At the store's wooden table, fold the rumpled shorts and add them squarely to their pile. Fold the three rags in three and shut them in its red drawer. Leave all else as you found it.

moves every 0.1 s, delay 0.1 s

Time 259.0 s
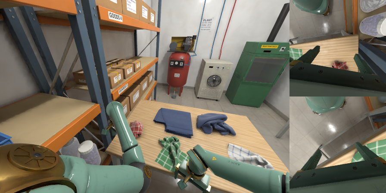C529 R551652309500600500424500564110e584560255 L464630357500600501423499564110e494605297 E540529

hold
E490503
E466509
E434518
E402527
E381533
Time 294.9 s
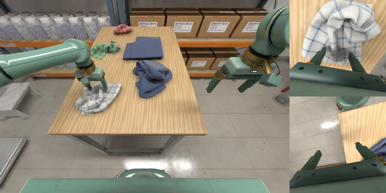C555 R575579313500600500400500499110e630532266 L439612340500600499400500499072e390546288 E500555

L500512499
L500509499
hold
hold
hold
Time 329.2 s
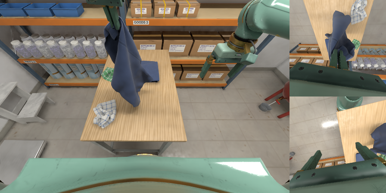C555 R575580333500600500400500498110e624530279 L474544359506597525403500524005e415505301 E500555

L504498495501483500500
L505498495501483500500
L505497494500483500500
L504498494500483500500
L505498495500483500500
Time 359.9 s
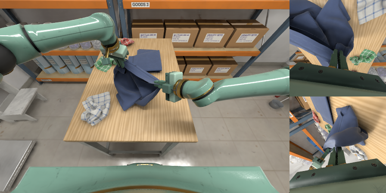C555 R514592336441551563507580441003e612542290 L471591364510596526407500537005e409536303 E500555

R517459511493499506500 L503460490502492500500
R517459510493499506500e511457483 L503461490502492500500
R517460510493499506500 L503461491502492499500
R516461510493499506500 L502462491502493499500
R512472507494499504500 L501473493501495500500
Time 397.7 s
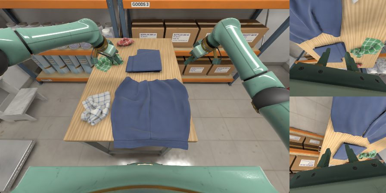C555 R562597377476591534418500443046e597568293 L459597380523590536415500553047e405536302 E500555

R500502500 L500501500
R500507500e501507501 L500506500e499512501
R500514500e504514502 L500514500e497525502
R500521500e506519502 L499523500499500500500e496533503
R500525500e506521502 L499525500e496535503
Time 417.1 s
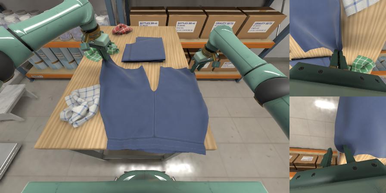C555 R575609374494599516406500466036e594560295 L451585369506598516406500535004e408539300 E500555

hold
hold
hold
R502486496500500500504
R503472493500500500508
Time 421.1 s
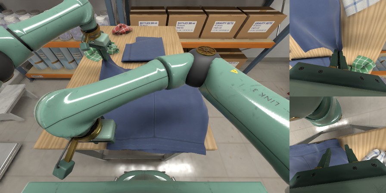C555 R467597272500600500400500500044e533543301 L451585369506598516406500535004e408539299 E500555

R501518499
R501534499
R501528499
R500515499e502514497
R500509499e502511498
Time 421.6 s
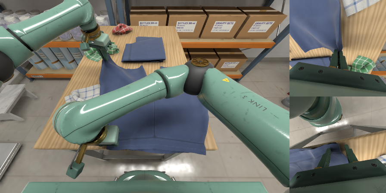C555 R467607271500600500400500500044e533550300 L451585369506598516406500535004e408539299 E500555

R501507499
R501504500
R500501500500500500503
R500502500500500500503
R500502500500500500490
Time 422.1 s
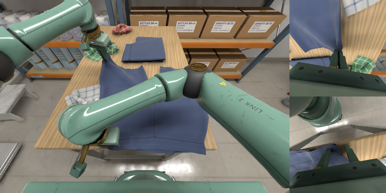C555 R467610272500600500400500500047e534553300 L451585369506598516406500535004e408539300 E500555

hold
hold
hold
R500501500500500501491
hold
hold
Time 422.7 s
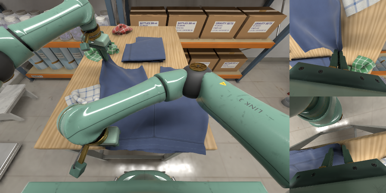C555 R467610272500600500400500500028e533553300 L451585369506598516406500535004e408539300 E500555

R500501500500500500497
hold
hold
R500501499500500501493
hold
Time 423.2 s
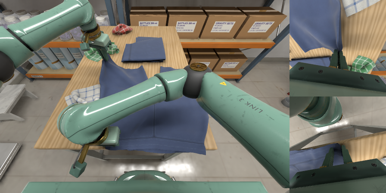C555 R467610272501600500400501500025e534553300 L451585369506598516406500535004e408539300 E500555

hold
R500502499500500500491
hold
R500501499500500500495
R500501499500500500495
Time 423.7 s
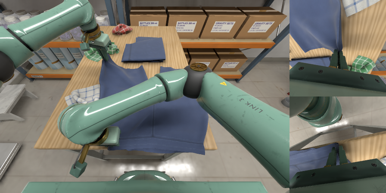C555 R467610272500600500400500500010e534553300 L451585369506598516406500535004e408539300 E500555

R500502499
hold
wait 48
R497498499493499504500 L492503502500497500500
R495494499487499508500 L485507505500495500500
R494491500484499509500 L483508506500494500500
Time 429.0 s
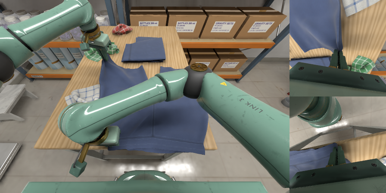C555 R466609272496600493400496500003e537556300 L448586370506598516405500532004e407540299 E500555

R493490499484499510500 L483507505500494500500
R490491498488498510500 L482505504501494500500
R488492498491498509500e506518494 L483504502502495500500
R487493498492498509500 L483503501502495500500
R487494498493499509500 L483503501502494500500
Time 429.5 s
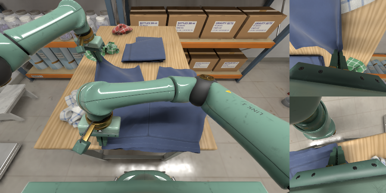C555 R461604271480593469402479500003e543566298 L439590372504598518403500522004e404542297 E500555

R486493498493499509500 L484503501501494500500
R487493498494498509500 L485503501501495500500
R492496498496499506500 L490502500
hold
hold
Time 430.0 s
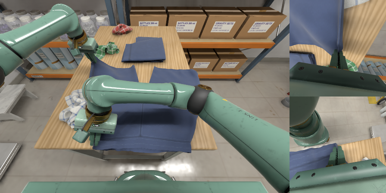C555 R455602271469586459406466500003e543570296 L432592373503598520401500514004e401542295 E500555

hold
hold
hold
R500499499
R500499498 L500498499
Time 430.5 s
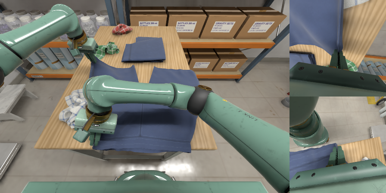C555 R455602271469586460406466500003e543570296 L432592373503598520401500514004e401542295 E500555

hold
L500499499
hold
hold
R503495499 L506488499502500499500
R506491499 L512477499504501499500
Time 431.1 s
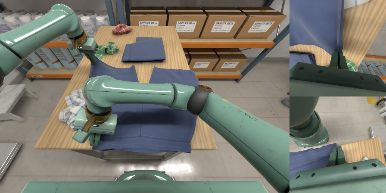C555 R455602270469586460406466500003e543570296 L432592372503598520401500515004e401542295 E500555

R507489499 L515472499505502500500
R507489499 L515472498505501500500
R507490499 L514473498505501499500
R507490498 L515474498504502499500
R508490498 L522475499505503499500
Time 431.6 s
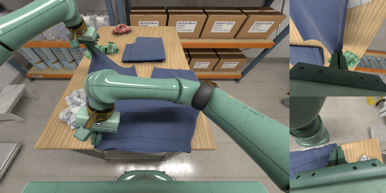C555 R459597270469586460406466501003e546567298 L439578372505596529401500517004e399537295 E500555

R510492500500499501500 L529478499505504499500
R510493500e510502501 L531480499505504498500
R510492499499500501500 L531480499506504498500
R510492498499500501500 L531479498506505499500
R510492499500500502500 L531479498505505499500
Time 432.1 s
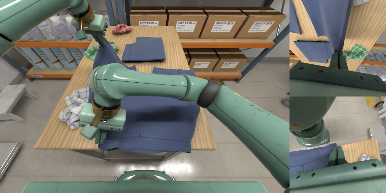C555 R465592270467585459407464500003e552565300 L456565371510592538403500525004e404532298 E500555

R510492499 L531480498505505498500
R509493499 L529481498505504498500
R505496499 L518488499504502499500e506492502
L506496499
hold
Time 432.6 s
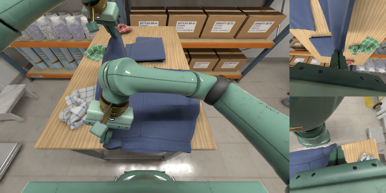C555 R469588270466585459407463500003e555564301 L469557371514588545405500531004e409528300 E500555

hold
hold
hold
hold
B500498500
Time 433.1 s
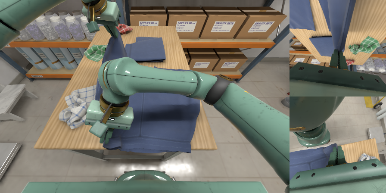C555 R469588270466585459407463500003e555564301 L469557371515588545405500531004e409528299 E500555

B500491500
R501499499500500501500 B500479500
B500466500
B500456499
B500448499
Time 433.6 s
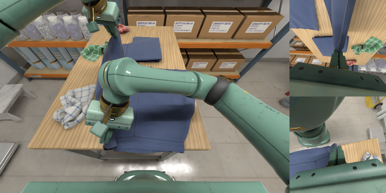C555 R469588270466585459407463500003e556564301 L469557371515588545405500531004e409528299 E500555

B500442499
B500439499
B500441499
B500445500
B500452500
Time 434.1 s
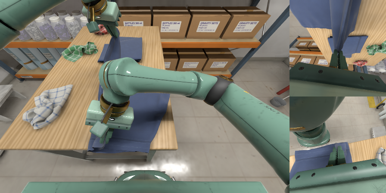C555 R468588270465584459407462500003e558564301 L469557370514588545405500531004e411528299 E500555

B499463499
B499475499
B500488500
L498499500
hold
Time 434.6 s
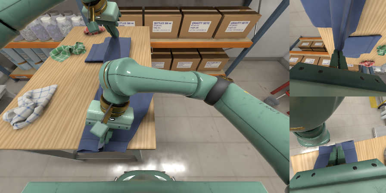C555 R468588270465584459407462500003e555564301 L469557371514588545405500531004e408528300 E500555

hold
hold
hold
hold
hold
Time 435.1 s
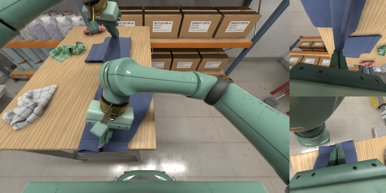C555 R469588270466585459407462500003e556564301 L469557371515588545405500531004e409528299 E500555

hold
hold
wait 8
R502502499 L510506499501501500500
R504505499499500500500 L520512498502502499500
R506506499 L523515498502503499500
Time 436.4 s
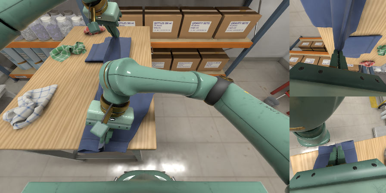C555 R469589270466585459407462500003e556565301 L471558371515588545405500532004e410528300 E500555

R506506499499499500500 L522515499502503499500
R505506499 L522515499503503499500
R504506499 L523515498503503499500
R505506499499500500500 L523515498502503499500
R505506499 L523514498502502499500
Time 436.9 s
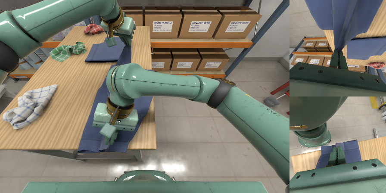C555 R472592269466584458407462500003e559567299 L483567370519586548407500537004e415534302 E500555

R505505499 L522514498503502499500
R505505499499499500500 L522515498503503499500
R504506499 L518517499
R504507499 L514519499501501500500
R504506499499500500500 L512520499501501500500
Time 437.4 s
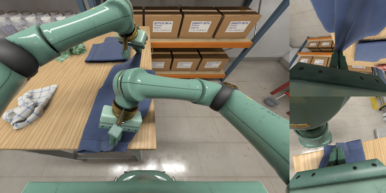C555 R474596269466583456407462500003e562570298 L495576369522584550409500541004e422540304 E500555

R503506499 L513519499
R503506499499500500500 L512519499501500499500
R503506499499499500500 L513519498502500499500
R503506500 L512519499
R504507500499500500500e503508495 L512519499501501500500
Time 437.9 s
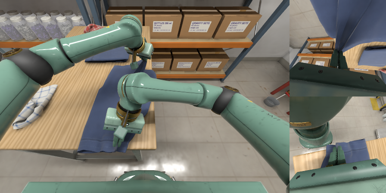C555 R476599269467582454407462500003e564573297 L502587369523583551409500541004e427546304 E500555

R504507499 L512520499
R503506499 L512519499501501499500
R503506499 L509519499
R502507499 L505519499501500500500
R502507499 L504519499
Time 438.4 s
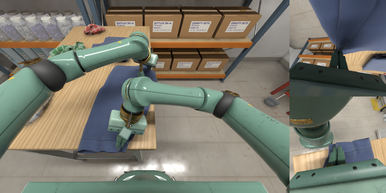C555 R478604269467582453407462500003e567577294 L508599369524582552409500542004e433554304 E500555

R502506499 L503517499
R502504499 L502511499
hold
hold
hold
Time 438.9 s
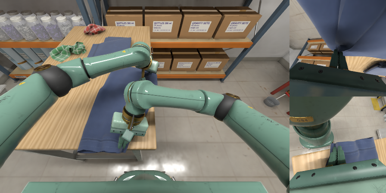C555 R479606269467582453407462500003e568578294 L509605369524582552409500542004e434557303 E500555

hold
hold
hold
L501500500
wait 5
R500500499500500500512 L501499499500500500511
hold
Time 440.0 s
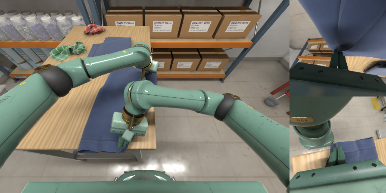C555 R479606269467582453407462500006e568578294 L510605369524582552409500542004e434557303 E500555

hold
R500499500
R500499500500500500515 L499499500500500500515
hold
hold
hold
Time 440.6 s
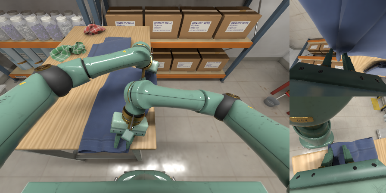C555 R479606269467582453407462500030e568578294 L510605369524582552409500542030e434557303 E500555

R505489501500500500506 L503488498500500500506
R513471503 L508467496e502480505
R523465505502498498500 L502458493498499501500
R531473507506496495500e518469512 L486464489495498502500
R535481508509495492500e519468510 L474472487494497502500
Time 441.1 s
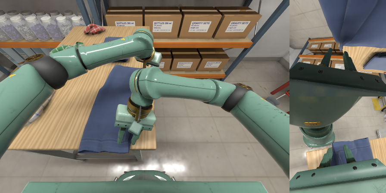C555 R488594271470585456406465497036e574567299 L509591366522584550409500541036e432548305 E500555

R537483509510495491500e519465509 L470474487493496503500
R538483509510495491500e520464507 L470474486492496503500
R538483509510495491500e520464504 L470474486492496503500
R533487508509495492500e518470501 L465479484492497503500
R525494505507495495500e514483499 L458489481493498503500
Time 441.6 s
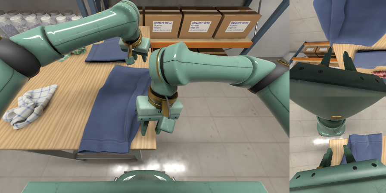C555 R508585277487595471403482483036e585549301 L492577358515590540406501535036e419537304 E500555

R519499504506495497503 L453497479493498503503
R517500505506495498500 L451499477493498503500
R517500505506495498500 L451498477493498502500
R517500503506496498500 L452498476493498502500
R516500504506496498500 L452498477493498503503
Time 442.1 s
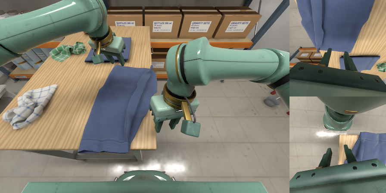C555 R517585279492598481404487474039e591545300 L469576347511595531405501532039e402535297 E500555

R516500504505495498500 L451498477493498503500
R517500504505495498504 L451498477492498502500
R517500504506496498500e512498494 L451498476492498502500
R517500504506496498504e511499493 L452498476493499502503
R517500504505496497500e512498493 L452498477493499502500
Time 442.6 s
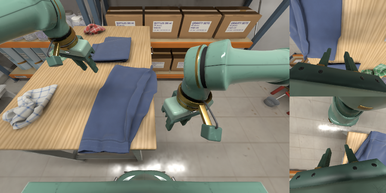C555 R526585281496600491407493465045e598543297 L442575335506598519404501529045e384532282 E500555

R516500504505495498500 L451498477493498503500
R516500504506495498500 L451499477493498503500
R513499503505497498500 L463499481494499502500
R506499501 L482499490497499501500
hold
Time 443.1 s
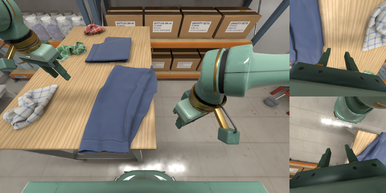C555 R534585284500600500409500458045e605542293 L420574324503600509404501526045e372531266 E500555

hold
hold
R488500516502503501495
R475500532505507502488
R471500538506509502500e474504515
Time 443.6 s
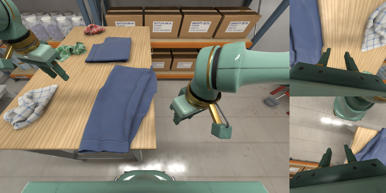C555 R530586289499600502408500461033e603542294 L420574324502600509403500526045e371531266 E500555

R471499538506509502494e474505514 L499500500
R471499538506509502500e473504512
R471499538506508502493e473503511
R471499538506508502500e473505510
R472500538506509502493e472505509
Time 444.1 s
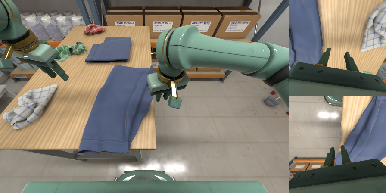C555 R515585310498599512403501476020e588544301 L419574324502600509403500526045e371531266 E500555

R471504536506512502500e470505508
R471508533505514501495e467505507
R471510533505515501500e465507505
R471510533505516501494e464507503
R471511532505515501500e462506502
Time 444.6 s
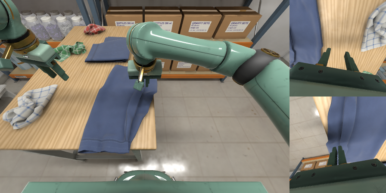C555 R499589329501598521400501501000e571546305 L419574324502600509403500526045e371531266 E500555

R473510530505514500500e463506500
R484506518503509500500e477504499
R495501506502503501500
hold
hold
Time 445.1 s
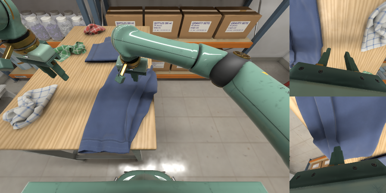C555 R490592339505597525402500517000e556548305 L419574324502600509403500526045e371531266 E500555

hold
hold
R500499500
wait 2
R493510495493503502500
R485520490486505503500
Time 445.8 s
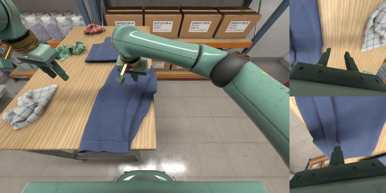C555 R490592339504597525402500517000e557548305 L419574324502600509403500526045e371531266 E500555

R482523487483505504500
R483521488485505504500
R490517492491503502500
R497514496497501501500
R500513498
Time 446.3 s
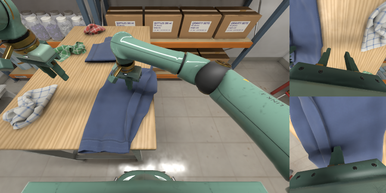C555 R482604334500600500403500526000e547554303 L419574324502600509403500526045e371531266 E500555

R502511499
R507506498
R513502498
R515500498
R516499498
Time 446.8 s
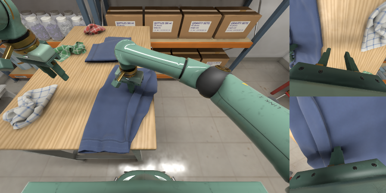C555 R485608333500600500403500526000e551557303 L419574324502600509403500526045e371531266 E500555

R516499498
R515499498
R515500497
R516500497
R516500498
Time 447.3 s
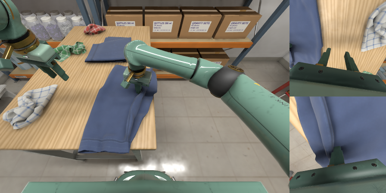C555 R493608332499600500403499526000e560558303 L419574324502600509403500526045e371531266 E500555

R515499498
R514499499
R514499500
R513499499e511503498
R513499499
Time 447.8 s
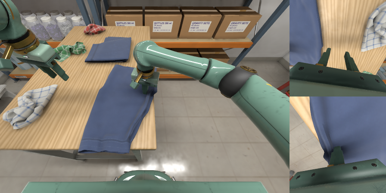C555 R502608332500600500403500526000e569558302 L419574324502600509403500526045e371531266 E500555

R514499500
R513500501
R510500510501498499500
R506499518503497499500
R503499514
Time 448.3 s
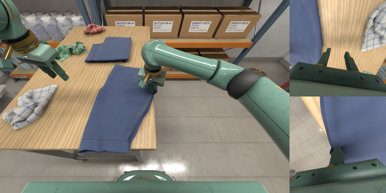C555 R508608334500600501403500525000e573558302 L419574324502600509403500526045e371531266 E500555

hold
hold
hold
R503499511502498499500
R505499522503496499500
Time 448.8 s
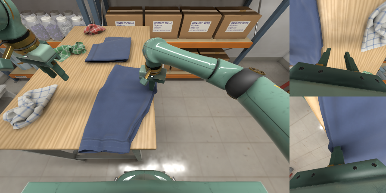C555 R509608337500600503403500523000e573558302 L419574324502600509403500526045e371531266 E500555

R506499525504496499500
R506500524504497499500
R504499523504497500500
R504499522505497500500
R504499521505497500500
